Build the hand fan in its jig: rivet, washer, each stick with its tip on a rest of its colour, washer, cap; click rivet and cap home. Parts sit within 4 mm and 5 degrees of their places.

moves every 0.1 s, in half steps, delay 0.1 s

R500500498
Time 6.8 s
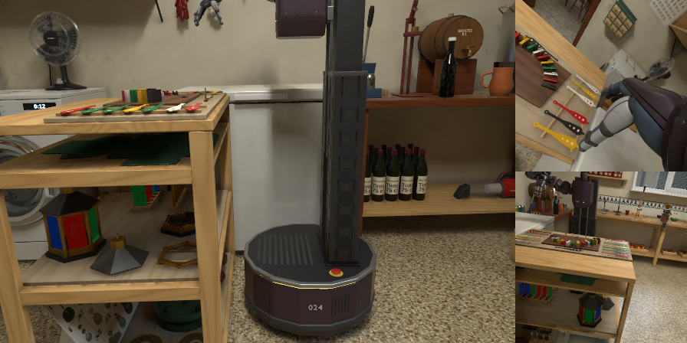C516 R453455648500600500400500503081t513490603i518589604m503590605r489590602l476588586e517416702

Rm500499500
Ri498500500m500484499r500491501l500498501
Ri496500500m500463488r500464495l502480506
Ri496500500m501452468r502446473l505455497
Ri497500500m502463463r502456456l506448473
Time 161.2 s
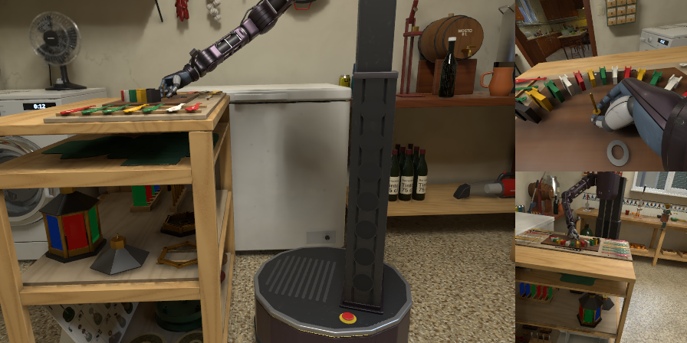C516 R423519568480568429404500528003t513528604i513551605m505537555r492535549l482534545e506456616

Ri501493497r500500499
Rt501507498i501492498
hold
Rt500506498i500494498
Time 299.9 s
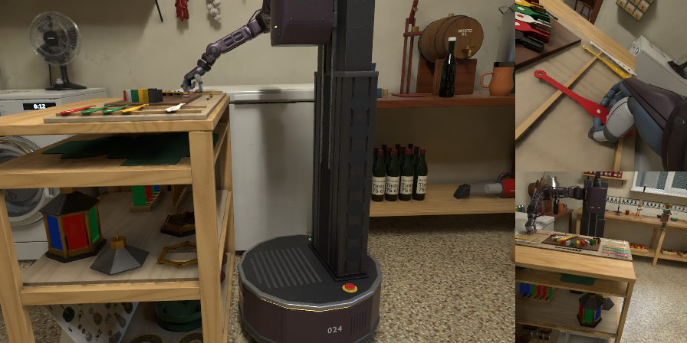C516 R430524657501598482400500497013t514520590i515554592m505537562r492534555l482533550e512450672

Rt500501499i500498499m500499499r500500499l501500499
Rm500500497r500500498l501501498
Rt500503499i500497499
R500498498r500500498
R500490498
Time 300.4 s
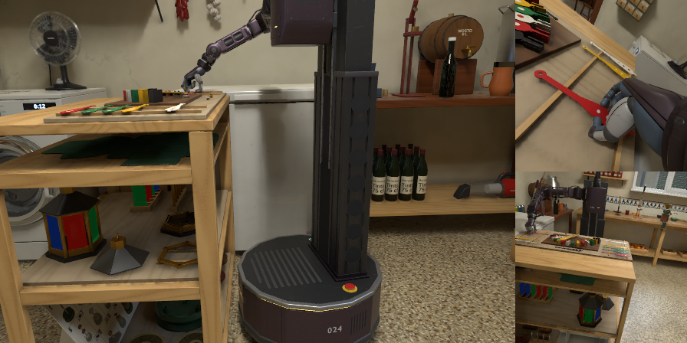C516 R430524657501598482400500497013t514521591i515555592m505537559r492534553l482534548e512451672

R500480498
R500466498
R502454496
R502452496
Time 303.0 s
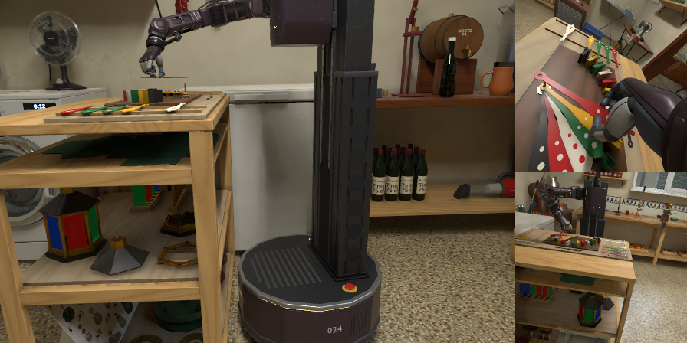C516 R412507583517598496472501404012t514521591i514555592m505537558r492535552l482534547e458445645

R502510492500496502500
R502502498
R502500500500500500500
R502498498
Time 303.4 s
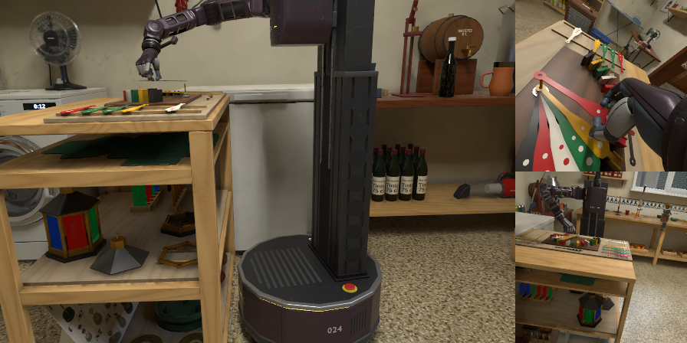C516 R412509581517599496475500403012t514521591i514555592m505537558r492535552l482534547e458445643

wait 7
R504498500
hold
hold
hold
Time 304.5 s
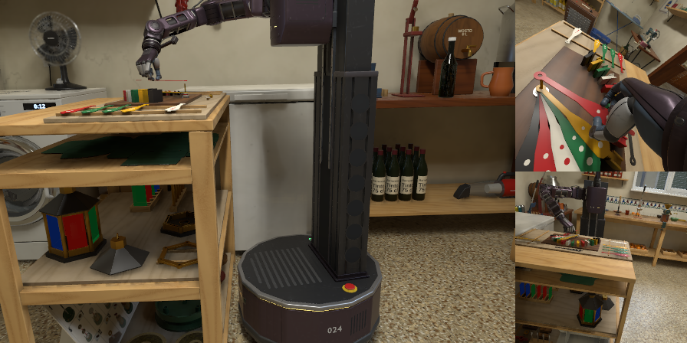C516 R412508581517599496475500403012t514521591i514555592m505537558r492535552l482534547e458445644

R502502500500504498500
R502506500500506496500
R502508500
hold
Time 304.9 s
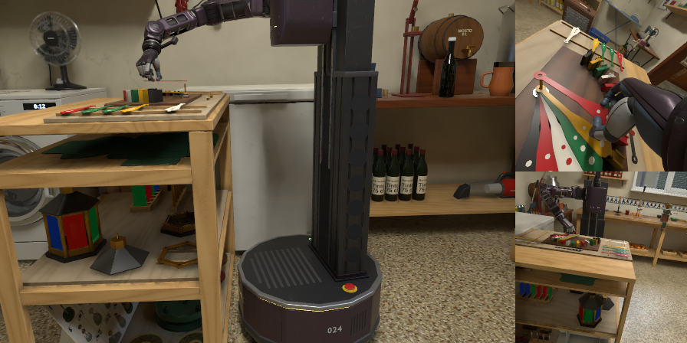C516 R412510581518598495473500404012t514521591i514555592m505537558r492535552l482534547e458446644

R502506498
R502508498
R502514500
R502516500
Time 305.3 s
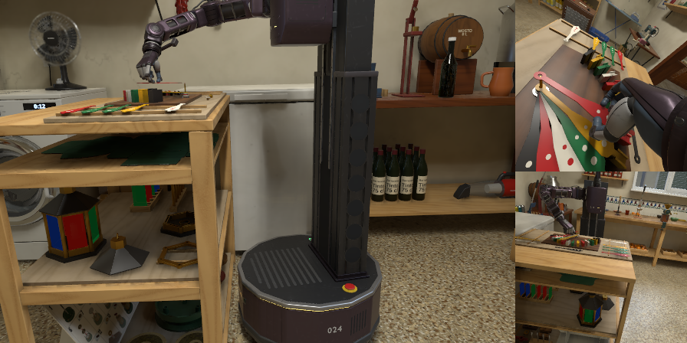C516 R412511581518598495473500404012t514521591i514555592m505537558r492535552l482534547e458447644

R502512498
hold
R502500498
hold
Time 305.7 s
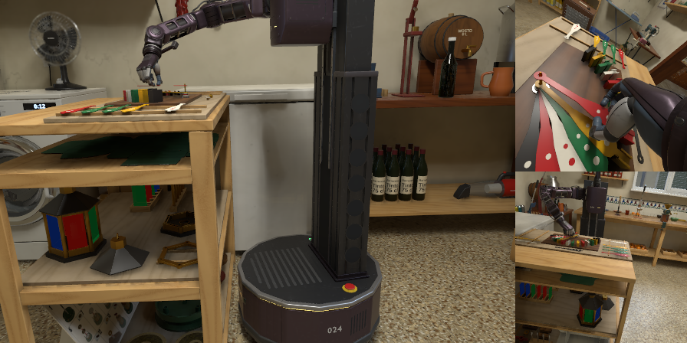C516 R412513581518598495473500404012t514521591i514555592m505537558r492535552l482534547e457447643

hold
R502494498500500506500
R504490496503500510500
R504492496
R502500498
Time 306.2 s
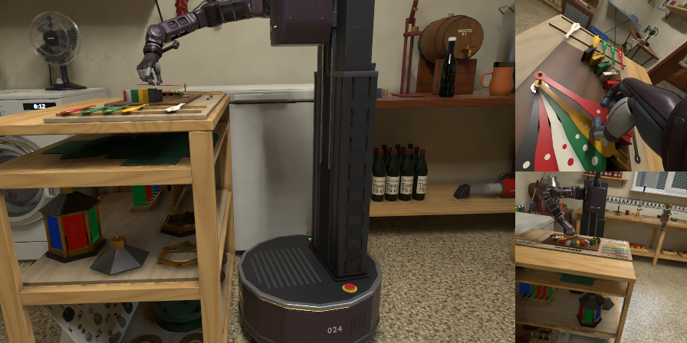C516 R412512581514599496473500404012t514521591i514555592m505537558r492535552l482534547e458446644

R500504500
R502506498
hold
Rt500502498
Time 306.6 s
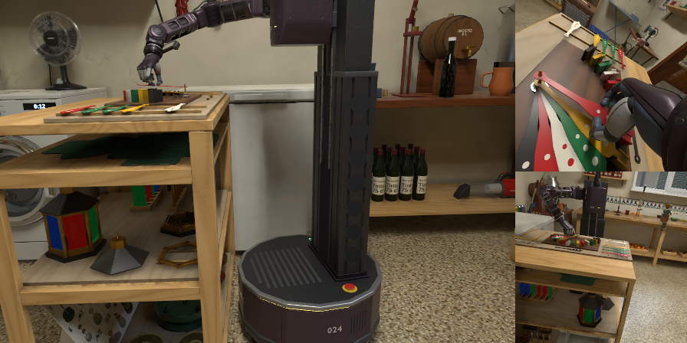C516 R412513581514599496473500404012t514521591i514555592m505537558r492535552l482534547e458447644

hold
hold
hold
R500514500498500496500
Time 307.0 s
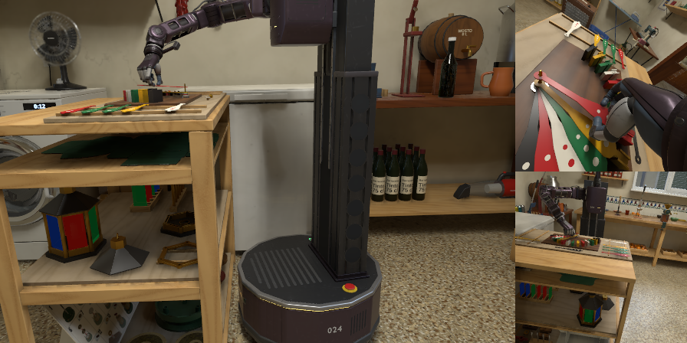C516 R412513581514599496473500404012t514521591i514555592m505537558r492535552l482534547e458447644

R500526500498500492500
R500528500498500492500
R500516498
hold
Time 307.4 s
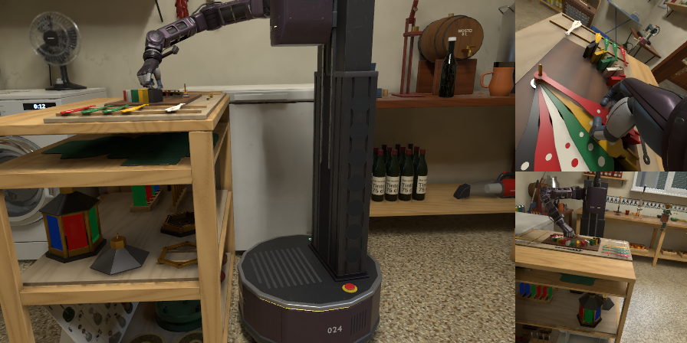C516 R412518581518598495473500404012t514521591i514555592m505537558r492535552l482534547e457450642

hold
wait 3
Rt500501500i500498500
Rt501500500i500499500
Rt500498500i500502500
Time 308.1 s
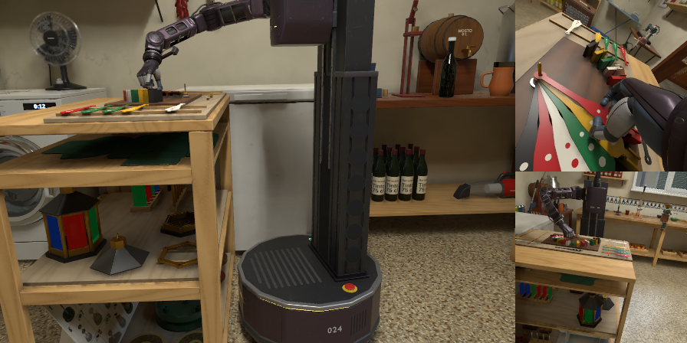C516 R412518581518598495473500404012t514521591i514555592m505537558r492535552l482534547e457450642

Rt499495500i499505500
Rt498491500i499511499m500500501r500500501l500500501
Rt499494500i499509500m500500503r500500502
Rl500499502
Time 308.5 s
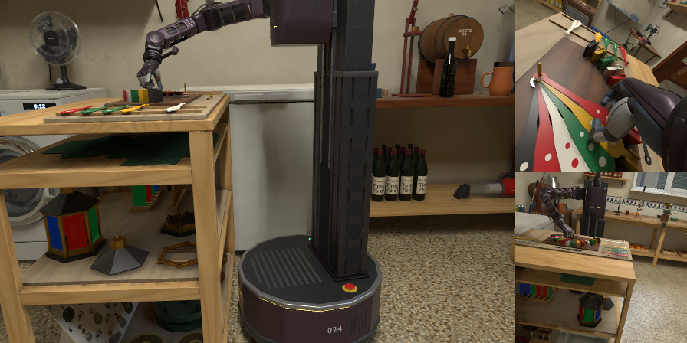C516 R412518581518598495473500404022t513515591i514562592m505537558r492535552l482534547e457450642

Ri500501500m500500503l500499502
Rr499500502l500499502
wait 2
Rr500499501
hold
